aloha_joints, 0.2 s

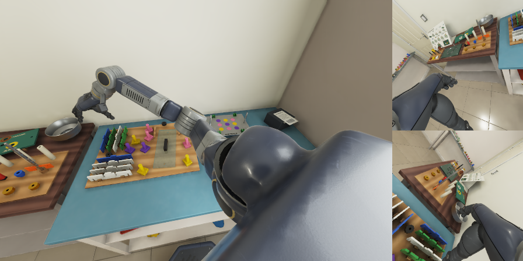R joints 26 77 -50 56 67 -67 -38, 712 -173 217, 30 -8 -95, 62 77 14, 96, tips 15 -12 123, 24 105 124, 6 106 125, -10 40 66, -21 39 60. L joints 93 76 -44 115 86 -101 13, 354 394 283, 0 0 -100, -100 0 0, 96, tips 15 12 123, 21 -106 124, 4 -106 125, -13 -107 122, -28 -104 102. Torso joints 487. Base. Head -52 44. Camera 84 -64 603, 44 -57 -70, -79 -62 0
[1.626, 1.333, -0.769, 2.014, 1.493, -1.770, 0.235, 1.00, 0.015, 0.012, 0.123, 0.021, -0.106, 0.124, 0.004, -0.106, 0.125, -0.013, -0.107, 0.122, -0.028, -0.104, 0.102, 0.459, 1.340, -0.875, 0.979, 1.164, -1.169, -0.671, 1.00, 0.015, -0.012, 0.123, 0.024, 0.105, 0.124, 0.006, 0.106, 0.125, -0.010, 0.040, 0.066, -0.021, 0.039, 0.060, 0.487, 0.000, 0.000, 0.000, -0.906, 0.769]

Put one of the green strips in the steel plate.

[1.625, 1.335, -0.767, 2.013, 1.493, -1.771, 0.236, 1.00, 0.015, 0.012, 0.123, 0.021, -0.106, 0.124, 0.004, -0.106, 0.125, -0.013, -0.107, 0.122, -0.028, -0.104, 0.102, 0.537, 1.336, -0.962, 0.968, 1.283, -1.133, -0.704, 1.00, 0.015, -0.012, 0.123, 0.024, 0.105, 0.124, 0.006, 0.106, 0.125, -0.010, 0.040, 0.066, -0.021, 0.039, 0.059, 0.487, 0.000, 0.000, 0.000, -0.905, 0.769]
